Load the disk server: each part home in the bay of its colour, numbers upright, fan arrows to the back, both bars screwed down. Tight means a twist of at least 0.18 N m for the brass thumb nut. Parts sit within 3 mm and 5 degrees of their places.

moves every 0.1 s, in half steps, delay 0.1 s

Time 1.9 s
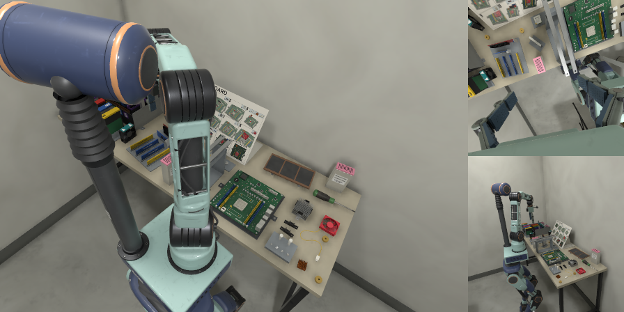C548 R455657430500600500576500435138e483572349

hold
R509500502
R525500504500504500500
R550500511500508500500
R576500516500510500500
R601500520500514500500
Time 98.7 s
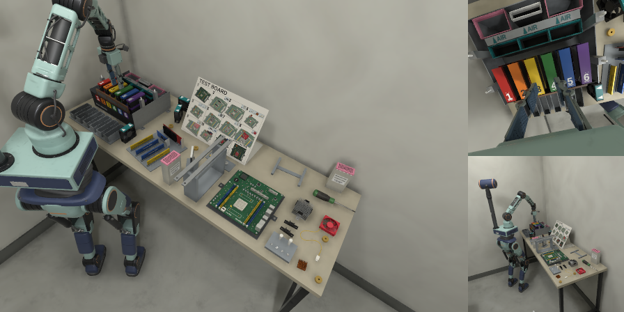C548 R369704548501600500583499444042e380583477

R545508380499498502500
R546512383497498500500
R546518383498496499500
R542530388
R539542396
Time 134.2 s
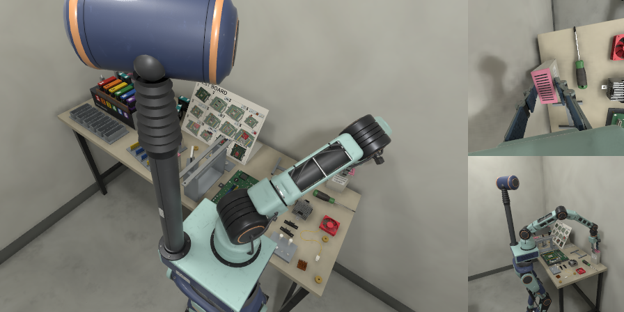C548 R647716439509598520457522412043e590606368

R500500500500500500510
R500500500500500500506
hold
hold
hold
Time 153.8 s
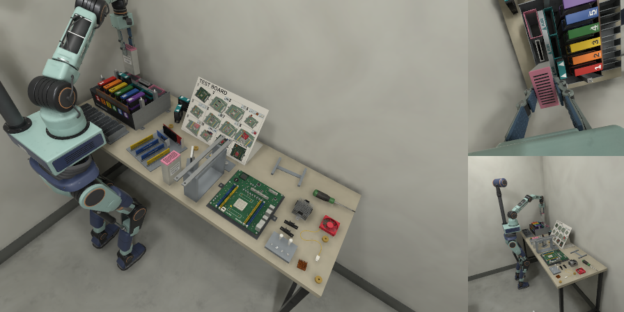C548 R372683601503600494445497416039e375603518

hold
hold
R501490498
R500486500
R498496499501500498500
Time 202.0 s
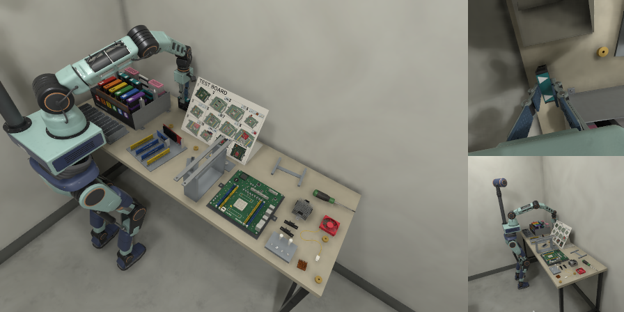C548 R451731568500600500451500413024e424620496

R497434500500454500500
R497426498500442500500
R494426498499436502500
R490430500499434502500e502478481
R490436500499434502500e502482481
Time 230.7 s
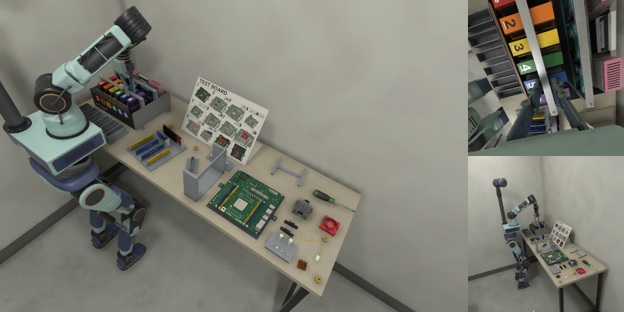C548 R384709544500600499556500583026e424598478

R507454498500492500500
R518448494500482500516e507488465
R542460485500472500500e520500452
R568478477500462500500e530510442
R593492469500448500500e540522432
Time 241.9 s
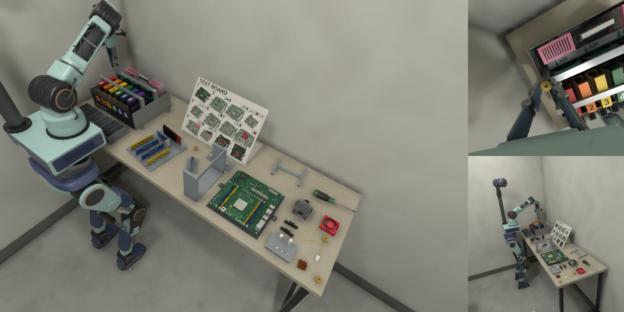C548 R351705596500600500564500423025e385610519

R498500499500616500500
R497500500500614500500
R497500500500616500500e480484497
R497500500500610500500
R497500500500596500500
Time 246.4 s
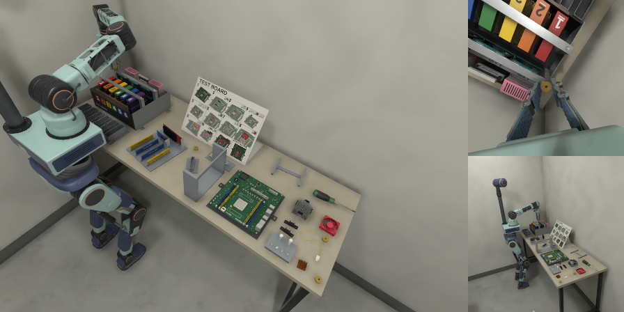C548 R351705596500600500402500481025e396629521

hold
R498500499500502500494
R498500499500506500500e503506500
R498500499500530500500e503504500
R500500500500558500500
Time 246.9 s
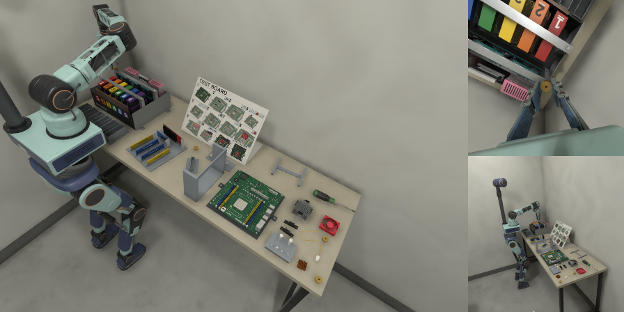C548 R351705596500600500401500485025e397629521

R500500500500586500500
R500500500500606500500e497488498
R500500500500614500500
R500500500500616500500
R500500500500614500500e494484498
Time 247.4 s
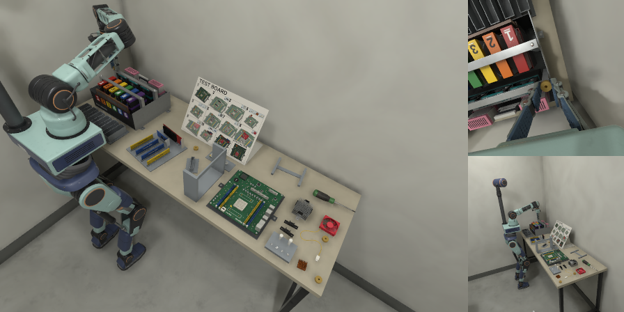C548 R351706596500600500427500568025e396626521

R500500500500614500500
R500500500500616500500e494486498
R500500500500616500500
R500500500500618500500
R500500500500614500500e491484498
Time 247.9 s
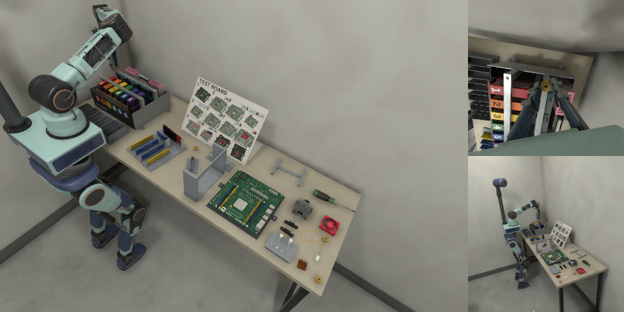C548 R351706596500600501527499596025e394621520

R500500500500614500500
R501500498500614500500
R500500500500616500500e490484497
R498500499499616502500
R498498499499614502500
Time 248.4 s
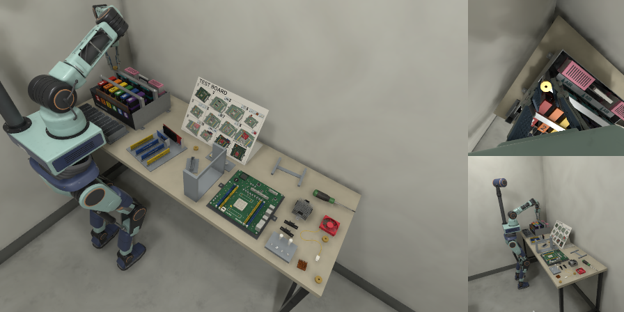C548 R351706596500600500598500520025e390616520

R498498499500614500500e487480497
R498498499500616500500
R498498499500616500500
R498498499500616500500e482482496
R498498499500614500500
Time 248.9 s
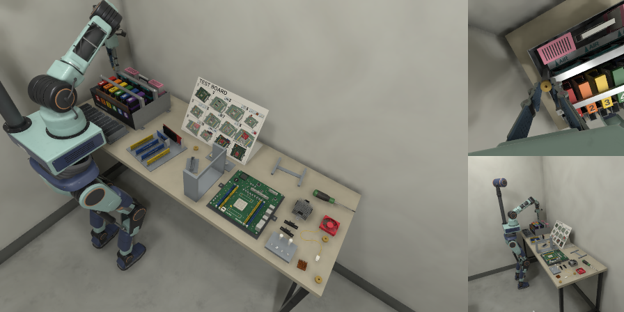C548 R351706596500600500563500422025e386611519

R498498499500612503500
R497498500502616501500
R497498500500616500500e478482498
R497498500500612500500
R497498500500594500500
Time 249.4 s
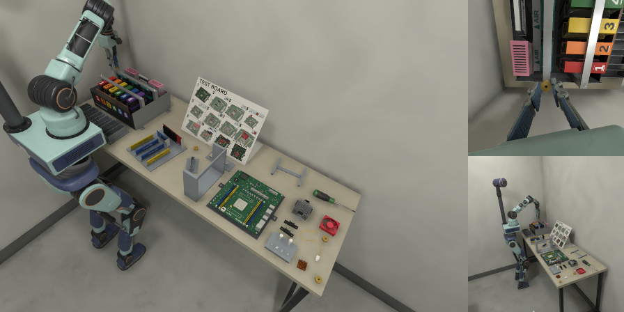C548 R351706595500600500460500408025e380606518

R497498500500572500500
R499498502500540500500
hold
hold
R499498502502500501510
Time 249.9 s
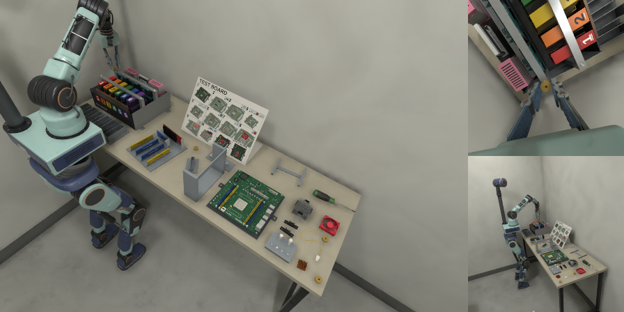C548 R351706595500600500424500435025e376603518

hold
hold
hold
R500500500500494500500
R500500500500470500500e512510501
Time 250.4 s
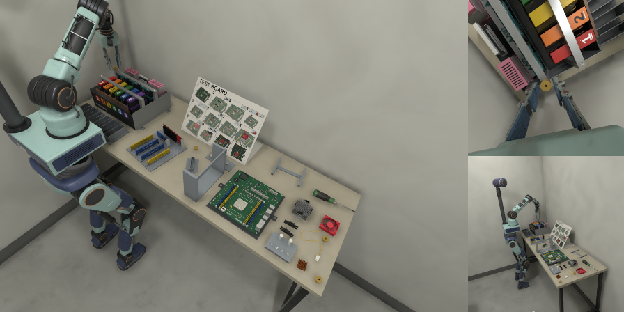C548 R351706596500600501424500434035e376603518

R500500500500442500500
R503502500500414500500
R500500500500394500500e523518503
R500500500501388498500
R500500500501388498500e525520504
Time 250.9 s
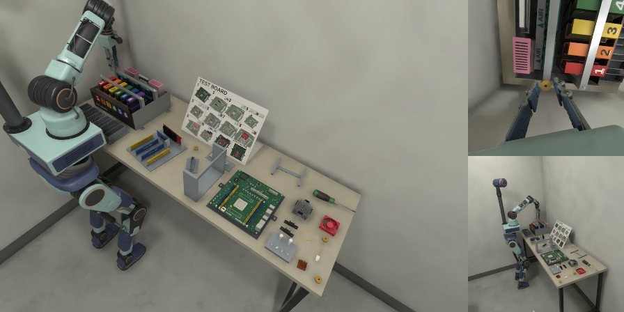C548 R351706596499600501488500401035e381606518

R498502499498386499500
R502502501500386500500
R500500500500386500500
R501500498500386500500e520522503
R500502500500386500500
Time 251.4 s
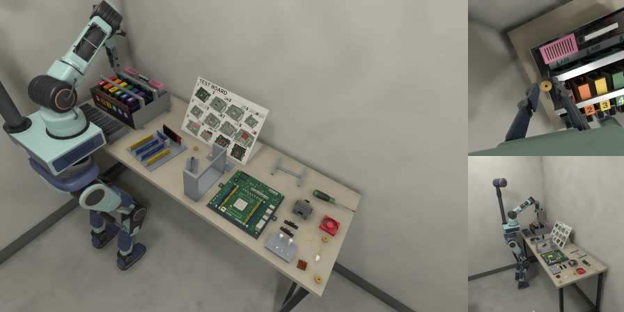C548 R351706596500600500582500443035e386611519

R502502501500386500500e519524502
R498500499501386498500
R498500499501386498500
R500500500500386500500e513522503
R502500501500386500500
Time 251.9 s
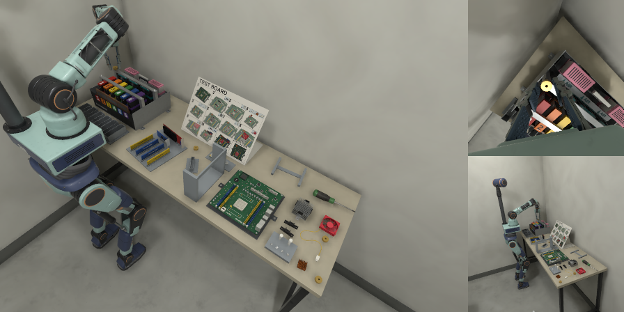C548 R351706596500600501589500546035e391616520

R500502500500384500500e513522503
R498500499500386500500
R500500500500386500500e508518503
R502500501501386498500
R500502500501386498500e509520502
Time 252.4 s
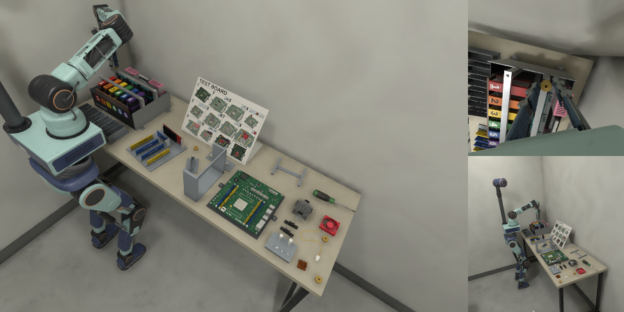C548 R351706596500600500500500600035e394622520

R498500499500386500500
R500500500500386500500
R500500500500386500500e507516501
R500500500500384500500
R500502500500390500500e506514499
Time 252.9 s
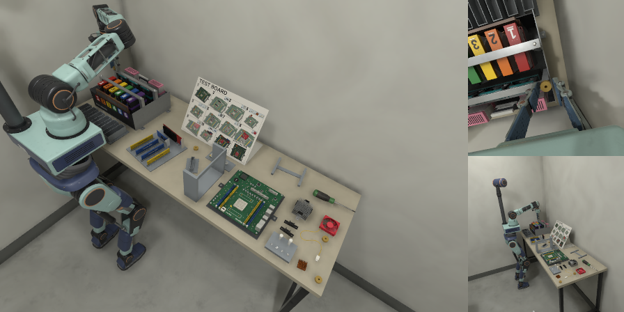C548 R351706596500600500411500546035e396627521

R500500500501406498500
R501500498500428500486e506512499
R500500500500460500500
R500502500500486500500
hold
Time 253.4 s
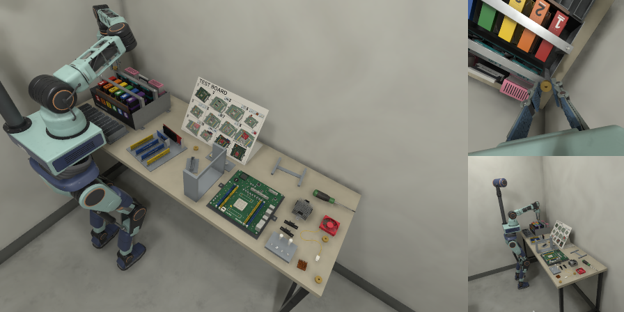C548 R351706596500600500402500481025e397630521

hold
R498500499500500500494
R498500499500506500500
R500500500500530500500
R500500500500558500500
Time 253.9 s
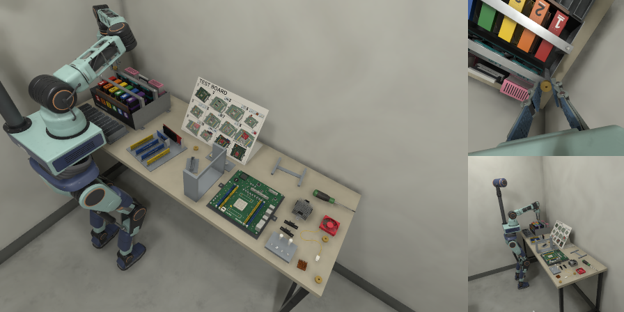C548 R351706596500600500401500485025e397630521

R500500500500586500500e498492499
R500500500500606500500
R500500500500612500500e496488499
R500500500500614500500
R500500500500614500500
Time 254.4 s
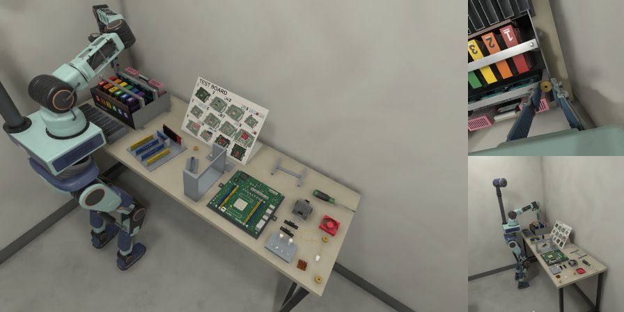C548 R351706596500600500427500568025e396627521

R500500500500616500500e494484498
R500500500500616500500
R500500500500614500500e494486498
R500500500500614500500
R500498500500616500500
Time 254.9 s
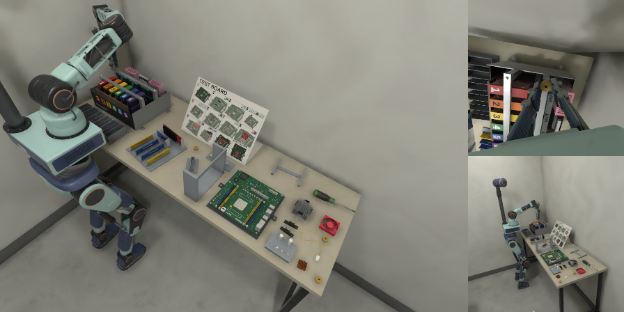C548 R351706596500600500527500596025e394622520

R500498500500616500500e488482499
R500498500500616500500
R500498500500614500500e490482497
R498498499500614500500
R498498499500616500500
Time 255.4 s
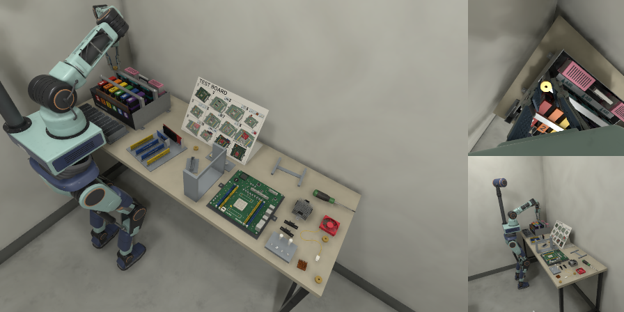C548 R351706596500600500598500520025e391617520

R498498499500614500500e488482496
R498498499499616502500
R498498499500616503500
R498498499502616501500e484480498
R498498499500616500500
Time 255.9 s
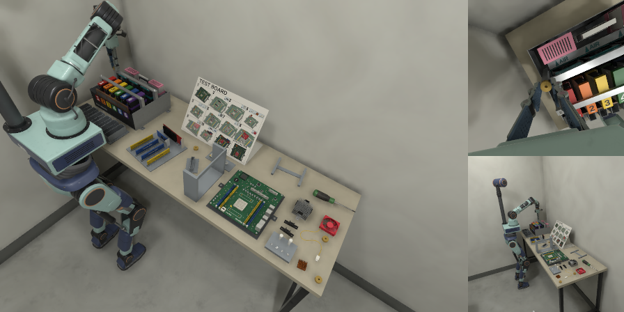C548 R351706596500600500563500422025e386611519

R497498500500614500500
R497498500500614500500e478482498
R497498500500614500500
R497498500500612500500
R497498500500596500500
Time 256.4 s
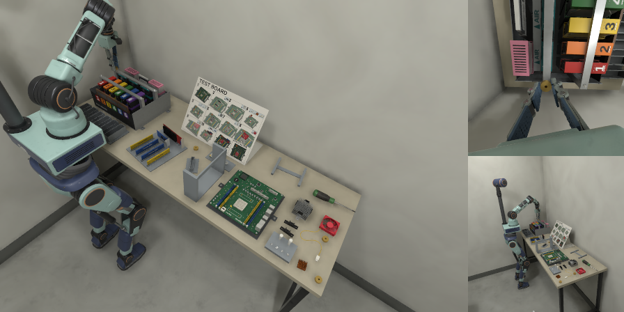C548 R351706595500600500461500408025e381606518

R497498500500574500500e488492499
R499498502500540500500
hold
hold
R499498502502500501510
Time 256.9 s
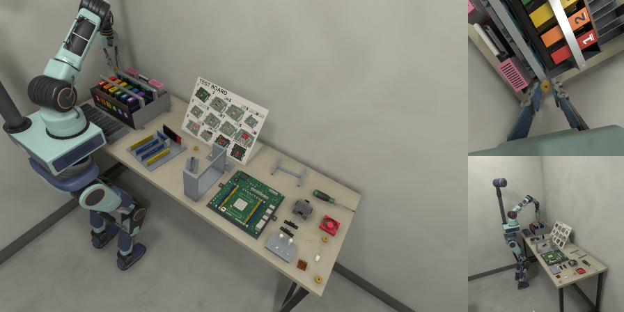C548 R351706595500600500424500435025e377604518

hold
hold
hold
R500500500500494500500
R500500500500470500500
